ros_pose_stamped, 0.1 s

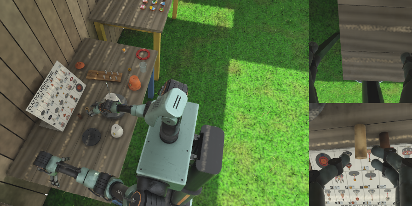R 662 -310 78, 76 -7 -64, 10 100 0, 34, tips 0 -26 146, 12 25 147, -12 25 147. L 600 159 212, 0 0 -100, 0 -100 0, 126, tips 0 75 145, 12 -74 147, -12 -74 147. Base. Camera 38 290 1444, 12 -48 -87, -97 -24 0
right_pose: {position: {x: 0.6621, y: -0.3104, z: 0.0785}, orientation: {x: 0.043, y: 0.905, z: -0.021, w: 0.423}}
right_gripper: {position: 0.0338}
right_thumb: {thumb_x: 0.0000, thumb_y: -0.0260, thumb_z: 0.1456}
right_index: {index_x: 0.0115, index_y: 0.0249, index_z: 0.1469}
right_middle: {middle_x: -0.0115, middle_y: 0.0249, middle_z: 0.1469}
left_pose: {position: {x: 0.6001, y: 0.1587, z: 0.2125}, orientation: {x: -1.000, y: 0.000, z: 0.001, w: 0.001}}
left_gripper: {position: 0.1261}
left_thumb: {thumb_x: 0.0000, thumb_y: 0.0751, thumb_z: 0.1454}
left_index: {index_x: 0.0115, index_y: -0.0741, index_z: 0.1465}
left_middle: {middle_x: -0.0115, middle_y: -0.0741, middle_z: 0.1465}
base: {forward: 0.0000, left: 0.0000, turn_left: 0.000}

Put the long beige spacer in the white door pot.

right_pose: {position: {x: 0.6818, y: -0.3118, z: 0.0624}, orientation: {x: 0.045, y: 0.905, z: -0.022, w: 0.422}}
right_gripper: {position: 0.0341}
right_thumb: {thumb_x: 0.0000, thumb_y: -0.0261, thumb_z: 0.1458}
right_index: {index_x: 0.0115, index_y: 0.0251, index_z: 0.1471}
right_middle: {middle_x: -0.0115, middle_y: 0.0253, middle_z: 0.1469}
left_pose: {position: {x: 0.6009, y: 0.1586, z: 0.2119}, orientation: {x: -1.000, y: 0.000, z: 0.001, w: 0.001}}
base: {forward: 0.0001, left: -0.0001, turn_left: 0.000}
